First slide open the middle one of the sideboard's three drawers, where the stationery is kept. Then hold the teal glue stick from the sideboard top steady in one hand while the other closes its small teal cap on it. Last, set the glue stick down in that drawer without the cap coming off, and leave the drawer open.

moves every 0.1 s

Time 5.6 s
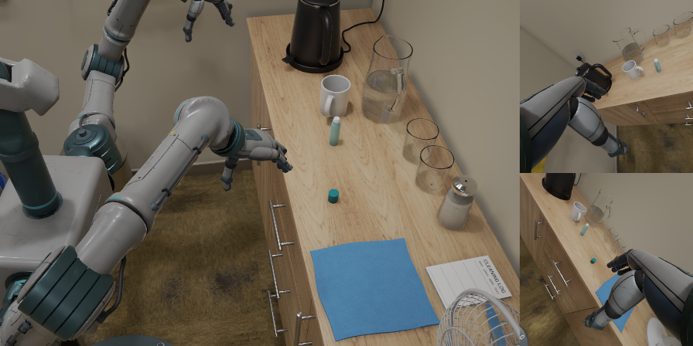C547 R494693433500600499583501556093t515490622i521603619m504605623r487605619l472601598e439645339 L469678536500600501417500444093t515510622i521397619m504395623r487394619l472398598e400702532

Lt500499500i500501500m500501500r500501500l500501500
L503505498501502501500t500488500i500511503m500512500r500512500l500508504
L507512496503505503500
L513524494503508504500t500489500i500508502m500511500r500511500
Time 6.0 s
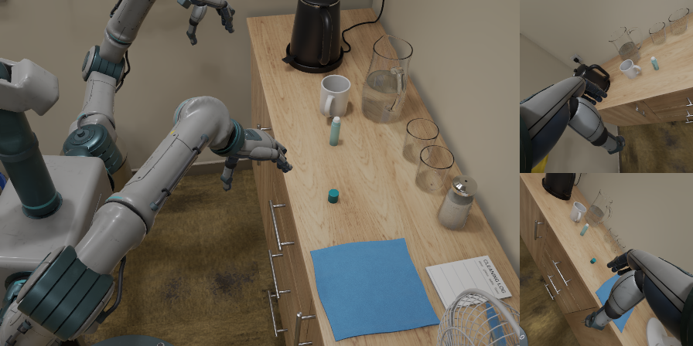C547 R494693433500600499583501556093t515490622i521603619m504605623r487605619l472601598e439645339 L470681535497600504414499448079t515500622i521406622m504406623r488405620l472405602e400703532

Re500500500 L519536491503511503500t500488500i500509502m500511500r500510500l500505502e494518499
L521544490501514499500t500489500i500519501m500512500r500511500l500506502e487525497
L521548489498514495500t500490500i500517501m500512500r500511500e483531495
L519549489496513492500t500494500i500510500m500512500r500511500l501504502e480537492
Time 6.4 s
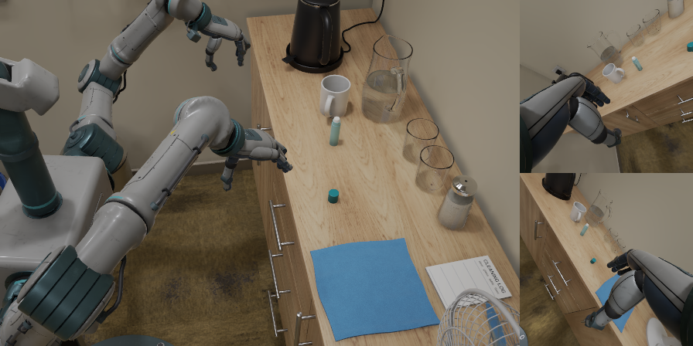C547 R494693433500600499583501556093t515490622i521603619m504605623r487605619l472601598e439645339 L479700531500600505406502466051t515488622i521424623m504419623r488418620l472411604e396713531

L516551490494512490500t500495500i500506500m500511500r500511500l500503501e478542488
L511552490493512489500t500495500i500504500m500506500r500505500l500505502e476546482
L507553490492511487500t500494500m500504500r500505500l500508502e475551474
L502553489492510486500t500493500e474553466
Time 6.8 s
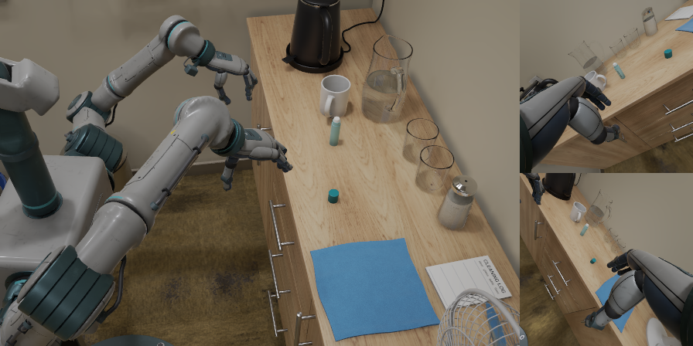C547 R494693433500600499583501556093t515490622i521603619m504605623r487605619l472601598e439645339 L484723526517598494403515482038t515481622i521428623m504428623r488426620l472418606e386732523

L498553488492509487500t500495498i500506499m500504499l500510502
L496546489493506489500t500499500i500501500m500500499l500502500
L496534492496504492500t500498500i500499500m500499500l500505501e480523470
L495527494497503495500e466491485
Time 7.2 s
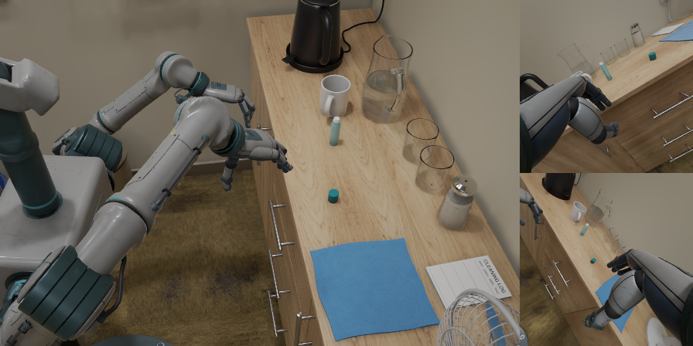C547 R494693433500600499583501556093t515490622i521603619m504605623r487605619l472601598e439645339 L483741521529594484405528490034t515477622i521429623m504429623r488428620l472424608e377749508

L494525494497502495500e453459496
L494527493497502495500e452439501
L494530491497501495500e463436501
L494534490498501494500e478447500
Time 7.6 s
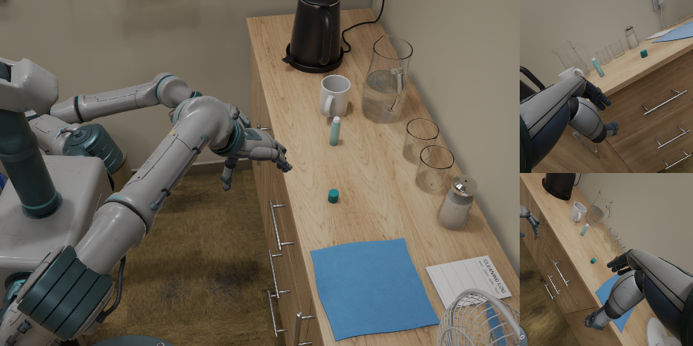C547 R494693433500600499583501556093t515490622i521603619m504605623r487605619l472601598e439645339 L481754517535591479407535492033t515476622i521428623m504428623r488428620l472426608e358727508

L495539487498500494500e488466499
L495545483498500495500e494487498
L497548478499500495500e500498500
L500547476500499495500e505503504
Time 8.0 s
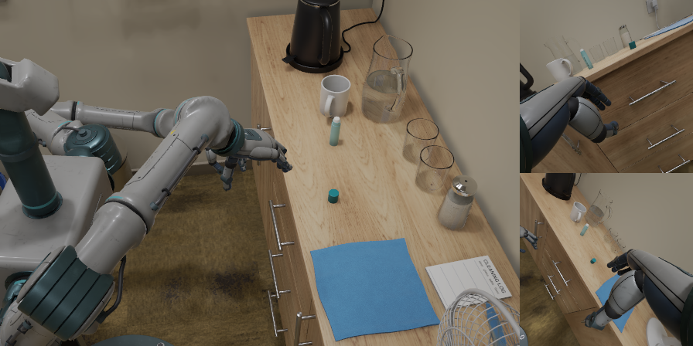C547 R494693433500600499583501556093t515490622i521603619m504605623r487605619l472601598e439645339 L480774508543587476410542492033t515476622i521428623m504428623r488428620l472426608e355719507

L503548474501498496500e510508508
L506547473502498498500
L509545472502498499500
L512544471502497499500
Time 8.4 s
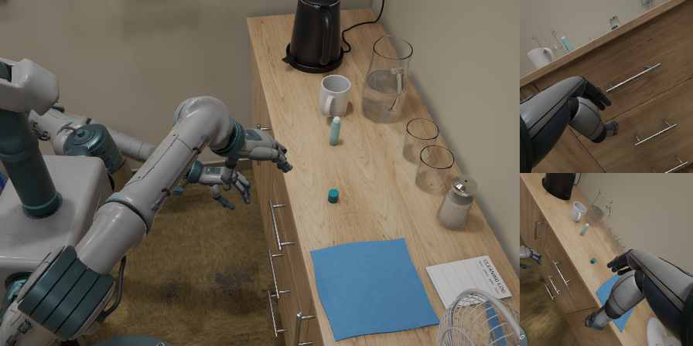C547 R494693433500600499583501556093t515490622i521603619m504605623r487605619l472601598e439645339 L483794497547586480412546490033t515476622i521428623m504428623r488428620l472426608e361724512

L514544469503497499500
L514543470504497500500
L516543470504496500500
L517542470505496500500
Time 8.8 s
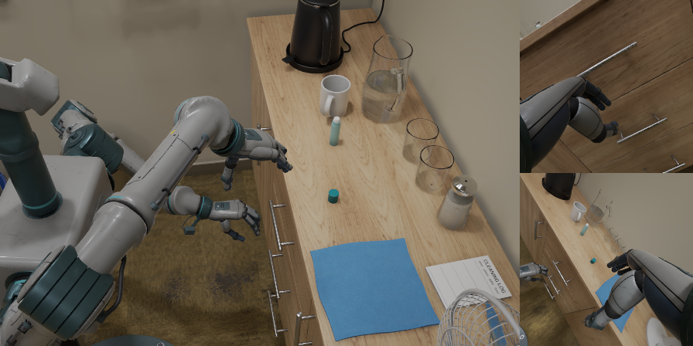C547 R494693433500600499583501556093t515490622i521603619m504605623r487605619l472601598e439645339 L490813484549586488413548488033t515476622i521428623m504428623r488428620l472426608e378735518

L519542471506496501500
L519541472506497502500
L518536477506497502500e525536481
L516531483506497501500e523528483
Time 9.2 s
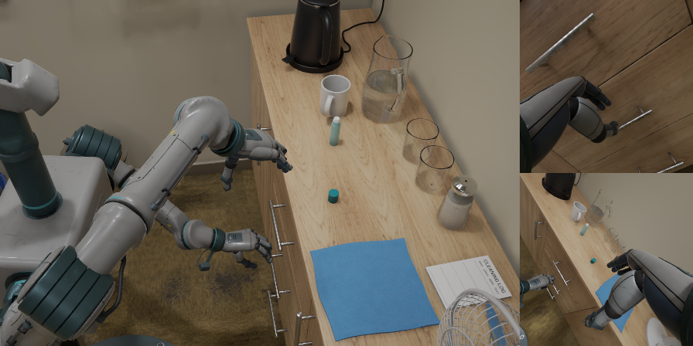C547 R494693433500600499583501556093t515490622i521603619m504605623r487605619l472601598e439645339 L497829475548588498413548488033t515476622i521428623m504428623r488428620l472426608e388754510

L513524489506497501500
L510517493505498502500e513514487
L506510496e510506496
L502504499e505502500
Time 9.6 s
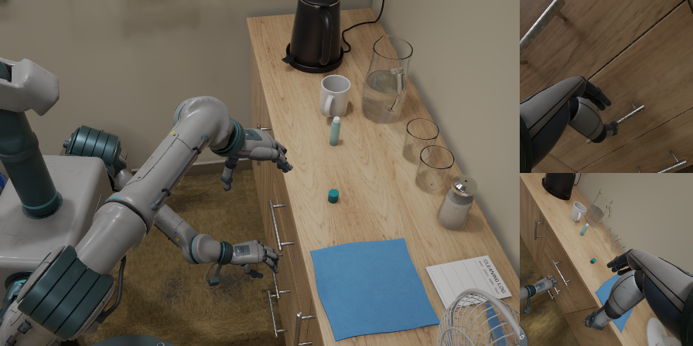C547 R494693433500600499583501556093t515490622i521603619m504605623r487605619l472601598e439645339 L501837473547588506413547488033t515476622i521428623m504428623r488428620l472426608e395761505

L500501500500500500500
hold
Lt500499500i500502500m500501500r500503500
L502506501t500495500i500506500m500505500r500506500l500503500
L506515502r500506500
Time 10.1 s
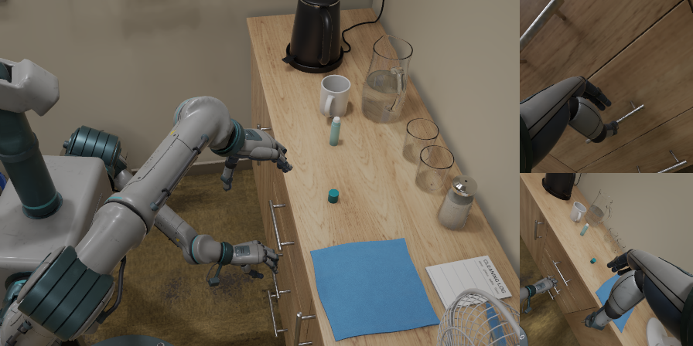C547 R494693433500600499583501556093t515490622i521603619m504605623r487605619l472601598e439645339 L502838473547588506413547488030t515475622i521430623m504429623r488431620l472427608e395761504

L509521502t500495500i500506500m500505500r500506500l500503500
L510524503t500496500i500506499m500505500r500507500l500504500
L509521502t500496500i500506499m500505500r500506500l500505500
L507516501t500496500i500505499m500505500r500506500
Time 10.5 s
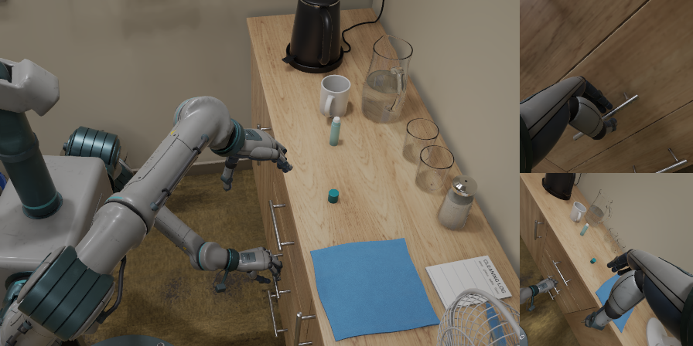C547 R494693433500600499583501556093t515490622i521603619m504605623r487605619l472601598e439645339 L506848474547588506413547488017t516469622i521438622m504436623r488439620l472432608e400766499

L504510502t499496500i500497501m500505500r500502499l500505500
L501505501t499496500m500505500l500505500
Lt500496500m500505500r500501499l500506500
Lt500496500i500499500m500505500l500506500
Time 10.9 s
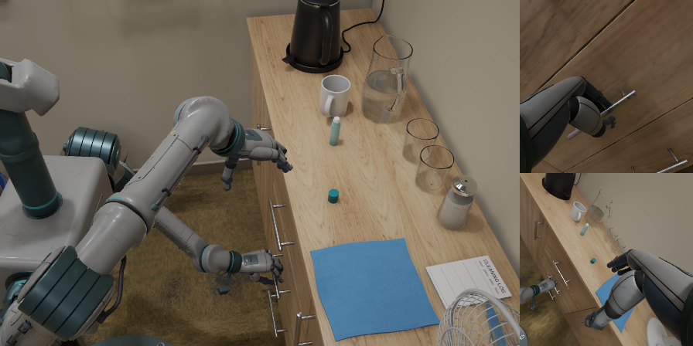C547 R494693433500600499583501556093t515490622i521603619m504605623r487605619l472601598e439645339 L507850475547588506413547488011t515464622i521435623m504442623r487439620l472438608e401767498

Lt500495500m500501500
Lt500495500l500501500
L499501500t500496500
hold
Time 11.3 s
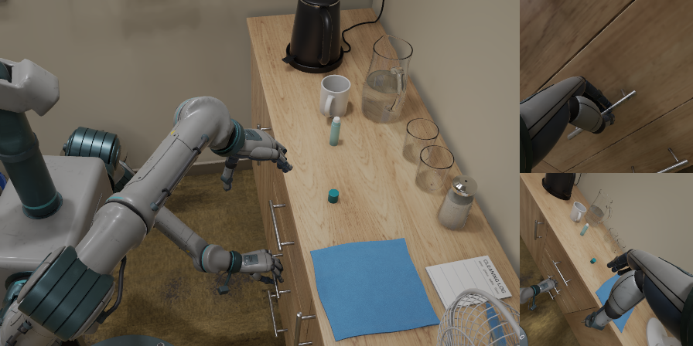C547 R494693433500600499583501556093t515490622i521603619m504605623r487605619l472601598e439645339 L507850475547588506413547488006t515460622i521435623m504442624r487440620l472439608e401767498

Lt502487493i499508498m500506497r500502499l501504499
Lt504474485i499516495m501511495r501504499
Lt505467479i499520494m501513494r501506498l501505499
Lt505469480i500515495r501506498l500503499
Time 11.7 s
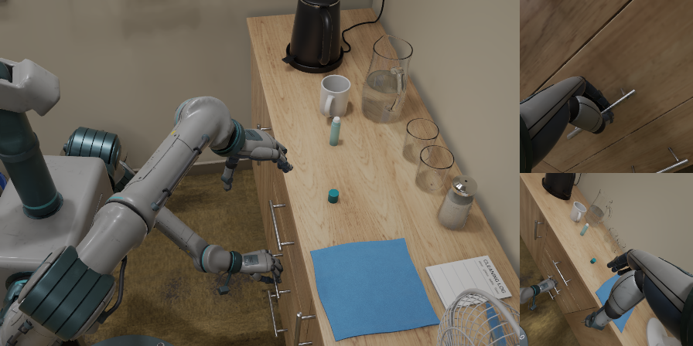C547 R494693433500600499583501556093t515490622i521603619m504605623r487605619l472601598e439645339 L507851475546588506412547489000t516456621i521442622m505445622r488441619l472439608e402767497

hold
Re506504497
Re515511494 Lt504470481l500501500
Re520516492
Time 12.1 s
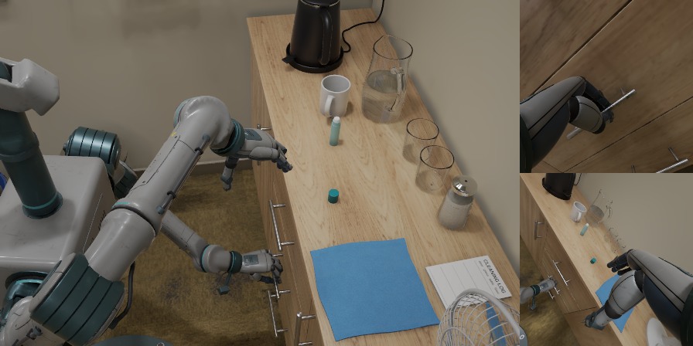C547 R494693433500600499583501556093t515490622i521603619m504605623r487605619l472601598e442647337 L507851475546588506412547489000t516456620i522442622m505445623r488441619l473439608e402767497

R500500499e521518493
R500500499e521519494
R504502503501501500500t500512500i500489503m500488500r500488500l500492504e519516500 L495499499t504471482r500505498l500504499e500497505
R512506509502502501500e515510508 L487499497e499493510
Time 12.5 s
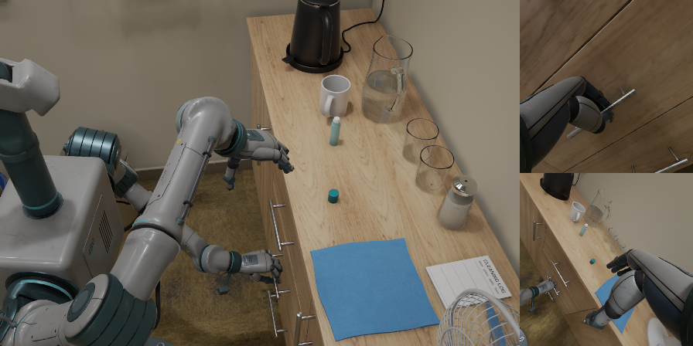C547 R496694434499600500584500555088t515496622i521598621m504599623r488599620l472598601e450655335 L506851475547588506412547489000t516456620i522441622m505444623r488441619l472438608e402767498

R521512517502503502500t500511500i500490503m500489500r500489499l500492504e515508517 L477499496e491492510
R529518523503504502500t500510500i500491502m500490500r500490499l501493503 L468499495t504472482m500512494r501506498l501503500e483492508
R535522526503504501500t500504500i500493501m500495500r500496500l501494502 L461499495e477492507
R538523527503504501500t500503500i500496501m500495500r500495500l500497501 L457499494500499500500e475490506
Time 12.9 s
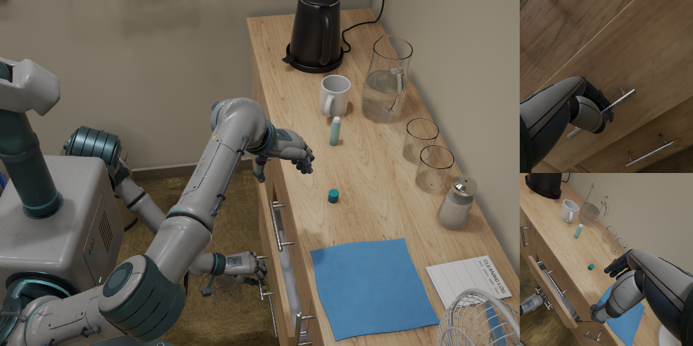C547 R509703444496600504587501550067t515506622i521587623m504588623r488589619l472589604e458659345 L493851473547588506412547489000t516456620i522441622m505444623r488441619l473438608e397763502

R539524528502504501500t500501500i500498500r500498500l500498501 L454499494l500505499e475489505
R539526528502503501500t500502500l500500501 L453499495e475489504
R537528528502502500500t500499500i500501500l500499500 L453499495e477488505
R536531527502502500500t500507499i500496500m500497499l500499500 L453500495e484487508
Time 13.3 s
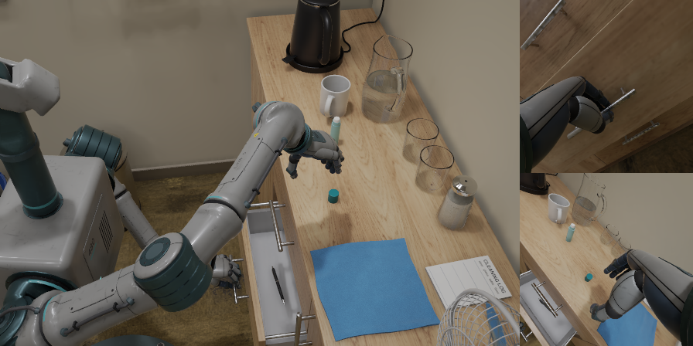C547 R524713455494600506588502547064t515507622i521586623m504587623r488587619l472588605e465669362 L477851470547588506412547489000t516456620i522441622m505444623r488441619l473439608e387759504

R533533526502502500500t500501500i500499500m500499500 L452500496t503472483i498515494l500503500e486487507
R530534525502502499500t500508500i500496500m500498500 L452499496500498500500e483488504
R526532522502502499500t500498500i500502500m500501500l501498501 L452500496
R521529517502502499500m500501500 L452500497t503473483i499515495l500507499
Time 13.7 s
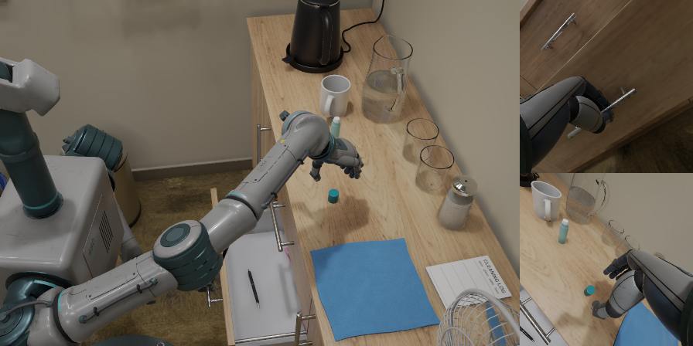C547 R538729467493599509590502544058t515512622i521585623m504585623r488587619l472586605e468683378 L456851467547588506413547489000t516455620i521441621m505444623r488441619l473438608e381754506

R515523512502502499500l500499500 L453499497
R508517507501502499500l500502500 L455499497e484490499
R504511503 L460500498e487492498
R501505501501501499500 L466500499e488493497
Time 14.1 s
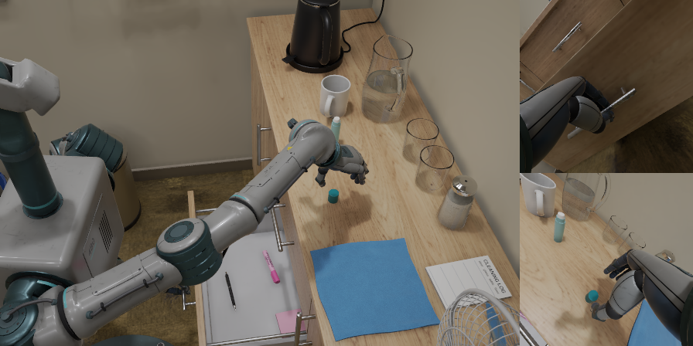C547 R542736469494599511590501543062t515509622i521586623m504586623r488587619l473587605e467690385 L439850464547588506412547490000t517456620i521442622m505445623r488441619l473439608e374751505

L472500500e490495497
L478500501t501473484r500506498
L485500502
L491500503
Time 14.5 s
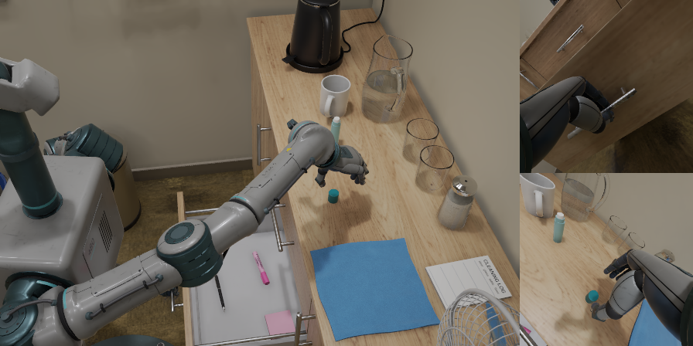C547 R542736469495599511591500542062t515509622i521586623m504586623r488587619l473588605e468690384 L432850463547588506412547490000t517456620i521442622m505445623r488442619l473439608e371750504

hold
hold
R500510500t500505500i500496500m500494500r500494500l500495502 L496499504t500480489i500511496m500508496r501505498l500505499
R500520500t500511500i500490500m500488500r500488500l500489503 Lt500493497i500504499m500503499r500502499l500502500
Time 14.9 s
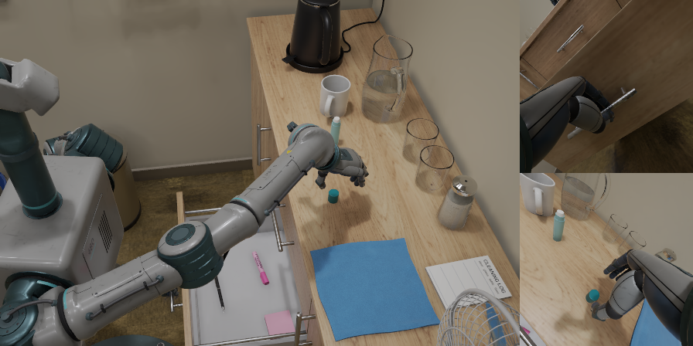C547 R542739469495599511591500542057t515511622i521584623m504583623r488584619l472585606e468690384 L432850463547588506412547490000t517456620i521442622m504445623r488441619l473439608e371750504

R499526500t500511500i500490500m500488500r500488500l500489502 L496498504t500501500i500499500m500499500r500499500l500499500
R499527501499500499500t500508500i500491500m500488500r500488500l500488502 Lt500503500i499497500m500497500r500497500l500498500
R499522502t500504500i500490500m500488500r500488500l500488501 L496497503t499504499i499496500m500496499r500496500l499495500
R498516502t500504500i500486499m500488500r500488500l500492500 L496496501t498521500i500482501m500484499r500483500l498485499
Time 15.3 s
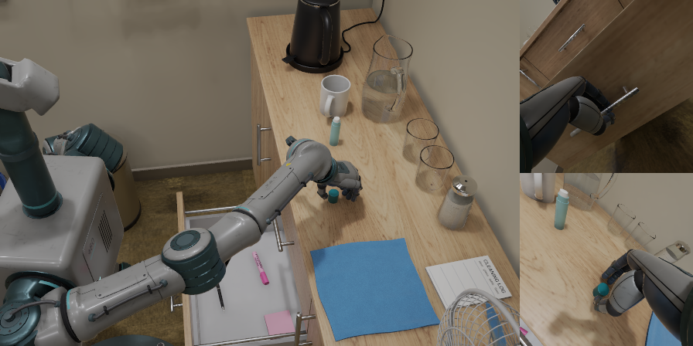C547 R541749470495599510591500542033t515521622i521571623m504567623r488568619l472569608e469695384 L431850464547588506412547489008t517460620i521436622m504438624r488436620l474435608e371749504

R499508501t500505500i500492500m500495500r500495500l500497500 L494490500500499500500t498532500i500468499m500476498r500475499l498477497
Rt500510500i500494500m500496500r500496500l500499500 L491483500500500501500t499525501i500474499m500478497r500480499l499483497
Rm500499500l500496500 L488480500499507505500i500491499m500488499r500492499
Rt500504498i500496499m500497499 L486479500498514510500i500506501m500497501
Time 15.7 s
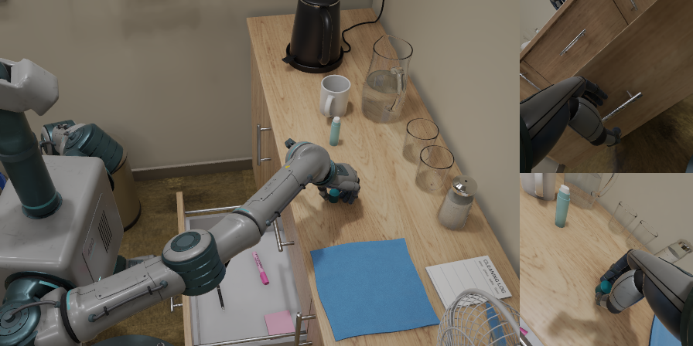C547 R541750470496599510591500542020t515528623i521563623m504563623r488562619l472566608e469696384 L426842464542591502409542495060t516488622i521410622m504415621r488415619l472415605e370742509

Rt500506497i500495499m500494498r500494500l500492500 L485481500497521514500m500501501r500502500l501501501e534464543
R500501500t501509497i499494499m500493498 L485484500496525517500m500502501l501502501e549462544
Rt500506499i500497500m500495499 L486485500496527519500
Rr500497500l501497500 L487485500497528520500l499499500
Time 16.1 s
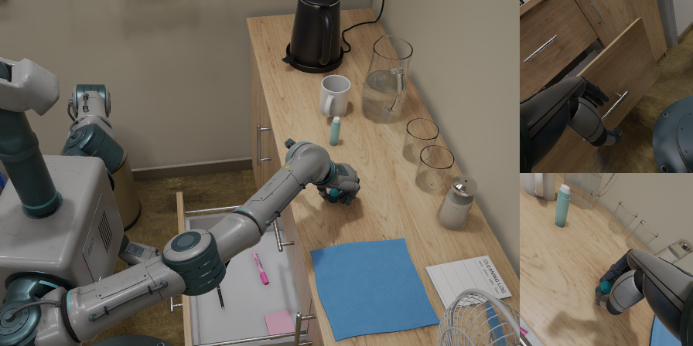C547 R541750470496599510591500542019t516527622i521561622m504561623r488557619l472559608e469696384 L419836463513598487406517529056t516488622i521417623m504417623r488416619l473417606e389726527

Rt500507498 L489485500498529519500
Rr500499500 L490485499498528518500
Rt500509498i499496499m500493499r500498500l500498500 L493484499498528518500t499500500
L495483499498528518500
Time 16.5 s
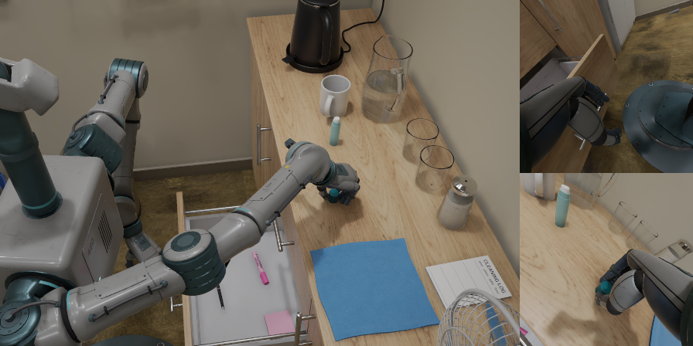C547 R541750470496599510591500542018t516527622i521561622m503561624r488555620l473557607e469696384 L414829463479597487425493566056t515488622i521417623m504417623r488416619l472415606e414711532

L497483499498529518500
L499483498498529517500
Rt500512497i500495499m501494497 L501482498498529517500e511487497
R500500500t500513496m501493497 L504481499499529516500e500496500
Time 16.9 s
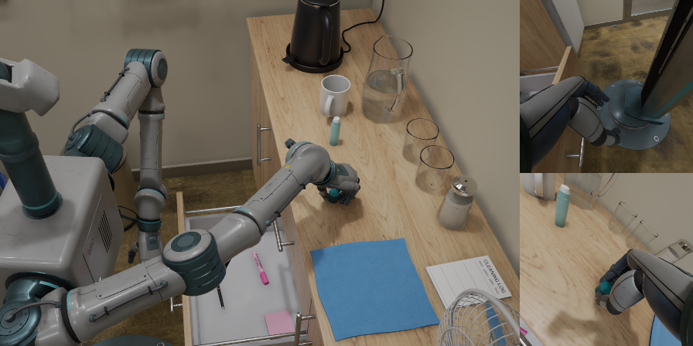C547 R541750470496599510591500542018t516527622i521560622m503560624r488554619l473556607e469696384 L412821463452588501463479591056t515488622i521417623m504417623r488416619l472415606e427702530

R500492499 L506480499499529515500e506503499
R500484498t499508497i500497499m501494497 L508480501499528515500e515507497
R499474492501501500500t499506499i500498500 L511479503500528514500e528506491
R497466486500503500500 L515476503500529514500e546500481
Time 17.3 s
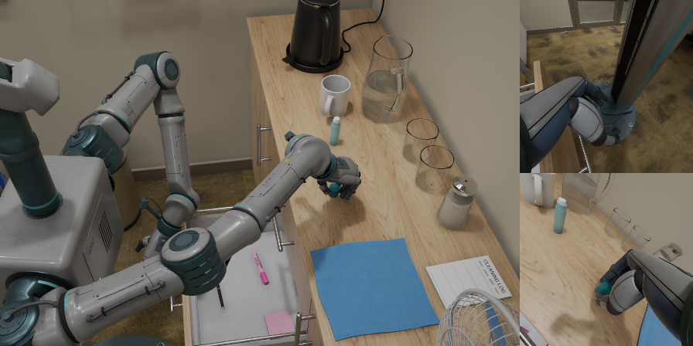C547 R541742468496599511591499541019t515527622i521560622m504560624r488554619l473556607e469692381 L415811464439575525511476597056t515488622i521417623m504417623r488416619l472415606e434703528

R496463478500505500500t499509498 L518473501499530514500
R494463473500507501500t499511497m500494498 L520472500499531514500
R492466471500507501500t499510497 L522472501499531513500
R492469472500506500500i500497499 L524471502499530512500
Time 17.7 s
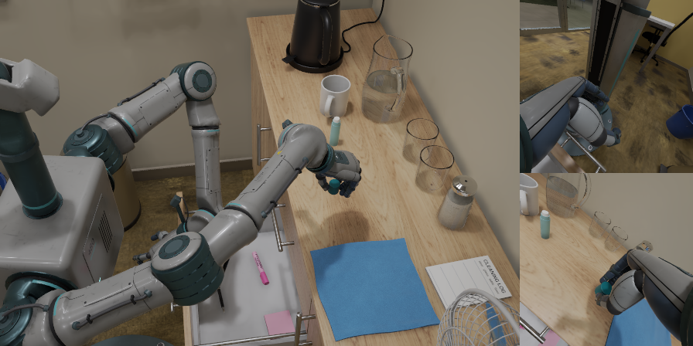C547 R539728458496599511594500533018t515527622i521560622m504561624r488554619l473556607e469679370 L423800465442565549552483584056t515488622i521417623m504417623r488416619l472415606e457700513

R493473476500506500500 L528469503499531512500
R495479481500505501500 L531468504498531511500
R496485486500503501500t500510497m501492497 L534467506498532510500
R497489490500502500500t500509498i500498500 L536465507498532509500
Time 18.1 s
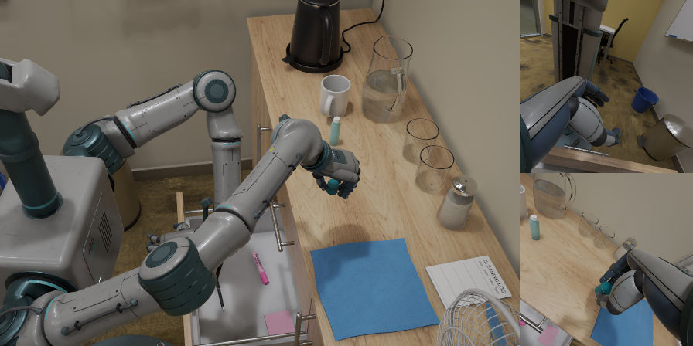C547 R536718448497599512597500525018t515527622i521560622m504561624r488554619l473556607e467672362 L438783467464558573590499544056t515488622i521417623m504417623r488416619l472415606e470692495

R498493494500502500500 L538465508497531508500
L539465510497530507500
L540466512497528506500
Rt500508498m500493497 L541466513496528505500
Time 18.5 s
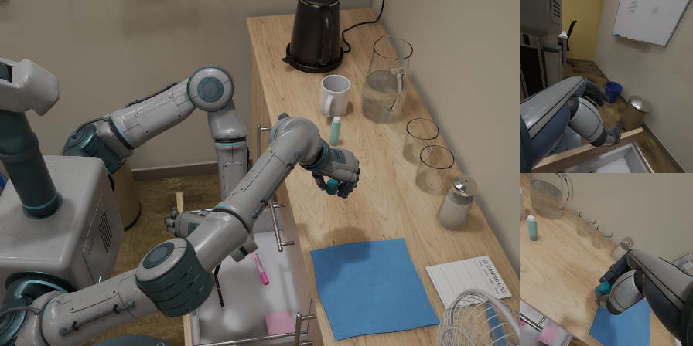C547 R536717447497599512597500524018t515527622i521560622m504561624r488554619l473556607e466670360 L456768471492560580599511502056t515488622i521417623m504417623r488416619l472415606e472677479

Rt500507499i499499500 L541467514496528504500
Rt500506499m500494498 L541468515496527503500e481460477
Rt500505499 L541470517496526502500e477463482
L542471519496525502500
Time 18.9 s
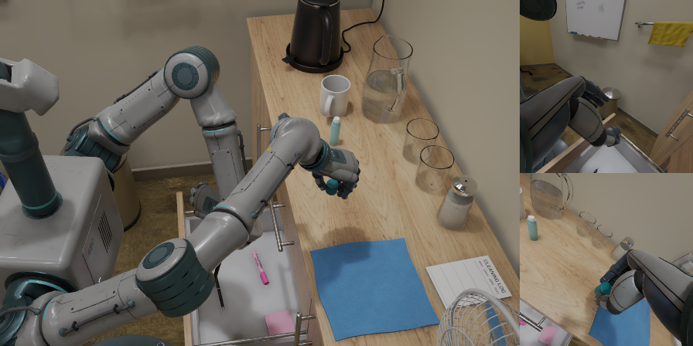C547 R536717447497599512597500524019t515526623i521560622m504560624r488554619l473556607e466670360 L474754476520565573591516462056t515488622i521417623m504417623r488416619l472415606e464660470

L543472522497525501500
Rm500495498 L544473524497526500500
Rt499505498 L542476526497525500500
L542478530497524498500
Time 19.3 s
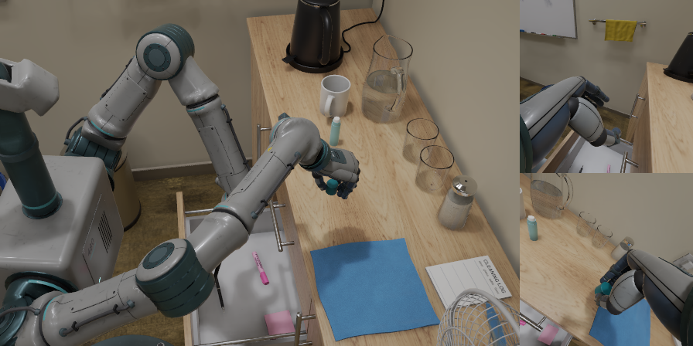C547 R536717447497599512597500524019t515526622i521560622m503560624r488554619l473556607e466671360 L493743486543569559570515431056t515488622i521417623m504417623r488416619l472415606e453649471

L542482533497523496500
Rt499507498m501495498 L542485535498522494500
Rt500510498i500498500 L541489536499520491500
Rt500511498 L540494538499518487500
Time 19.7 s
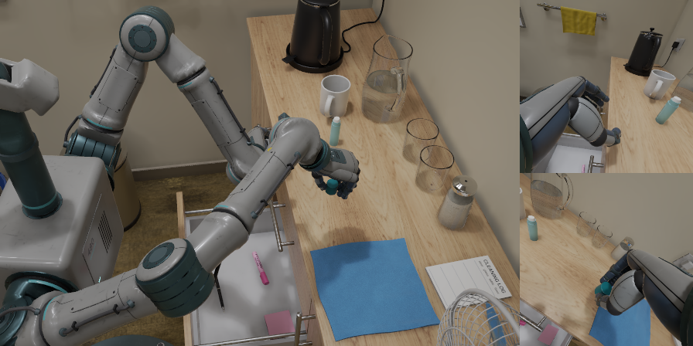C547 R536717447498599512597500524018t515527622i521560622m504560624r488554619l473556607e466671360 L512737500565565540547508412056t515488622i521417623m504417623r488416619l472415606e443646481

L538499537501514481500
Rt499508498m500494498 L535503534503510476500
Rt499507498 L529505526504508476500
Rt499506499i500499500 L522506518505506479500
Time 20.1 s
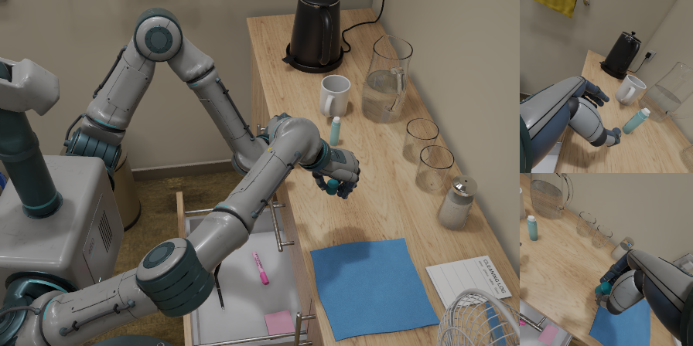C547 R536717447498599512597500524018t515527622i521560622m503561624r488554619l473556607e466671360 L527737512587539531534500406056t515488622i521417623m504417623r488416619l472415606e447651487

Rt499505499 L515505512505504483500
L510504508504503488500
Rm501495498 L505502505502502493500
Rt499505499
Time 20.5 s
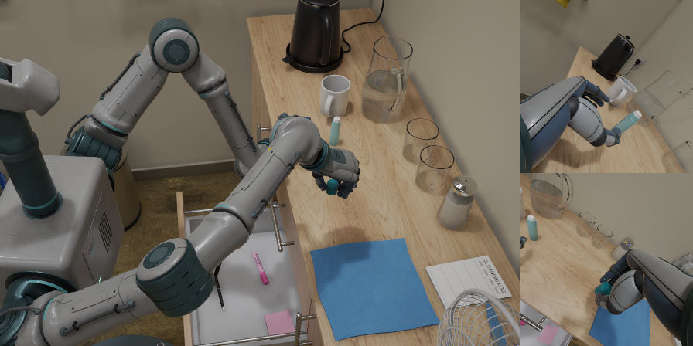C547 R536717447497599512597500524019t515526623i521560622m504560624r488554619l473556607e466671360 L531738514593524528529500404056t515488622i521417623m504417623r488416619l472415606e454656486

Rt500504499m501496498
hold
Rt500504499
Rt500505498m500495498
